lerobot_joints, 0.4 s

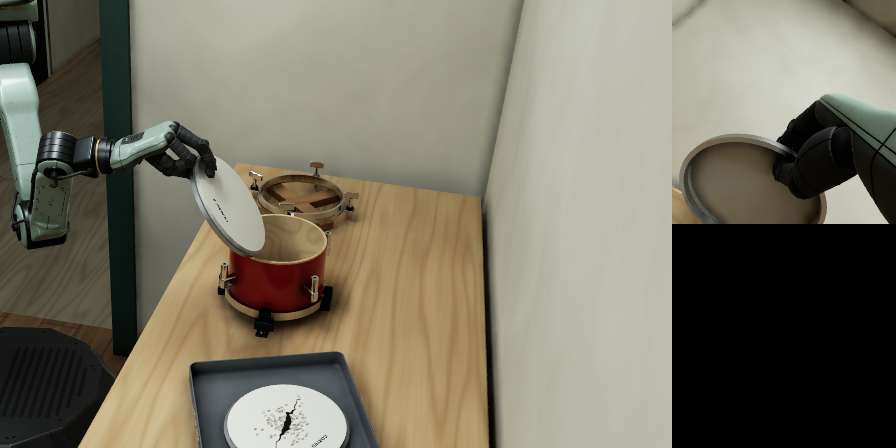R joints 67 35 111 69 -71 -32, 532 -446 1133, 84 -6 -54, 54 -4 84, 0, tips 20 51 145, 30 66 149, 7 65 148, -14 51 67. Torso joints 489. Base. Camera 579 -1891 1848, 12 86 -49, 99 -9 9
{"j1.pos": 66.8, "j2.pos": 34.9, "j3.pos": 111.1, "j4.pos": 69.5, "j5.pos": -71.4, "j6.pos": -31.5, "grip.pos": 0, "thumb_x.pos": 20.3, "thumb_y.pos": 51.4, "thumb_z.pos": 145.4, "index_x.pos": 30.2, "index_y.pos": 65.9, "index_z.pos": 148.7, "middle_x.pos": 7.4, "middle_y.pos": 65.0, "middle_z.pos": 148.0, "ring_x.pos": -13.7, "ring_y.pos": 51.4, "ring_z.pos": 67.3, "t1.pos": 489.1, "forward.pos": 0.0, "left.pos": 0.0, "turn_left.pos": 0.0}

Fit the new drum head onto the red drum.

{"j1.pos": 54.7, "j2.pos": 33.0, "j3.pos": 114.7, "j4.pos": 53.2, "j5.pos": -63.9, "j6.pos": -25.2, "grip.pos": 0, "thumb_x.pos": 20.8, "thumb_y.pos": 68.6, "thumb_z.pos": 139.0, "index_x.pos": 27.5, "index_y.pos": 51.9, "index_z.pos": 142.2, "middle_x.pos": 6.7, "middle_y.pos": 52.0, "middle_z.pos": 140.5, "ring_x.pos": -13.7, "ring_y.pos": 51.4, "ring_z.pos": 67.2, "t1.pos": 489.1, "forward.pos": -0.1, "left.pos": 0.0, "turn_left.pos": 0.0}
